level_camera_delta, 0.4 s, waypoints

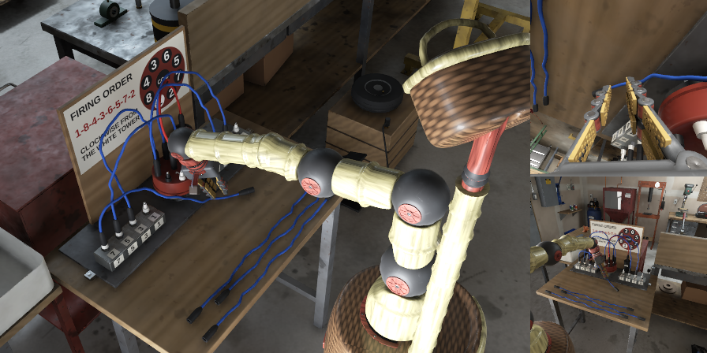R -143 1348 1313, 25 92 30, -97 22 13, 24. Base. Camera 1440, 0 70 71, 100 0 0

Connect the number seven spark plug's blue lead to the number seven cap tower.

R546507540495570526500 B500500500
